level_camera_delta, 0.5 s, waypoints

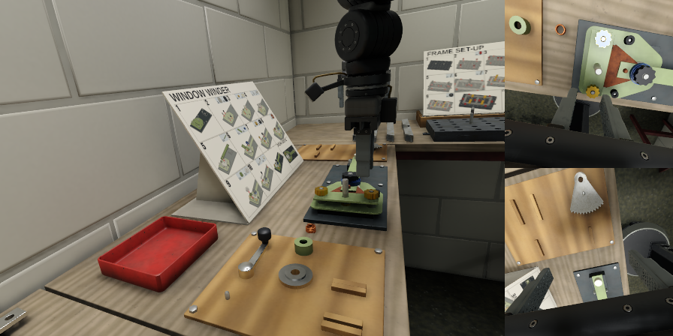R 317 92 850, 0 100 0, 91 0 -42, 110. L 180 161 473, -1 100 0, 48 0 88, 34. Base. Camera 1126, -3 29 96, 99 11 0

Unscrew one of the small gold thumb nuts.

R501500500500500500500 L513549503500528499500 B500500500
